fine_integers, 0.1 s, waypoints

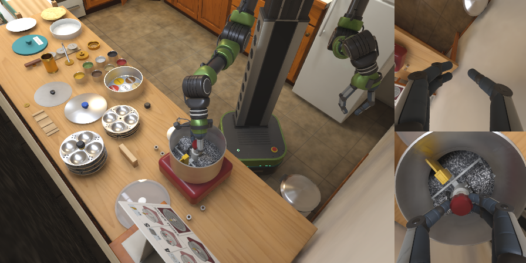R 667 -508 223, 0 0 -100, -99 -11 0, 32, tips 0 -25 145, 12 23 146, -12 25 147. L 603 56 337, 33 -10 -94, 28 96 -1, 28, tips 0 23 146, 12 -23 147, -12 -22 146. Base. Camera 1250 -586 1064, -61 8 -79, 6 100 5
66706,-50783,22251,-23374,20922,20,3197,0,-2493,14547,1152,2278,14578,-1151,2549,14657,60312,5572,33748,3871,27647,-837,2804,0,2292,14565,1151,-2252,14709,-1152,-2191,14631,0,0,0

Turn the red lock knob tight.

66662,-50531,22183,-23330,20956,58,1929,0,-2602,14547,1152,2381,14579,-1151,2656,14658,60325,5652,33727,3876,27692,-848,2778,0,2298,14561,1151,-2210,14618,-1151,-2187,14628,45,-61,1
